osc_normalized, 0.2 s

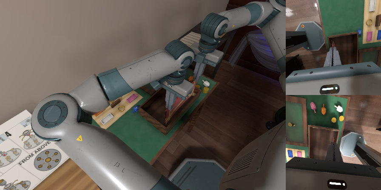R 446 -218 197, 0 1 -100, -100 -9 0, 3. L 426 3 198, 1 1 -100, 100 8 1, 3. Base. Camera 229 284 702, 50 -37 -78, -66 -75 -7

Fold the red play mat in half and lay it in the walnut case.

[-0.003, -0.005, -0.135, 0.000, 0.000, 0.000, 0.92, 0.000, -0.006, -0.142, 0.000, 0.000, 0.000, 0.93, 0.000, 0.000, 0.000]
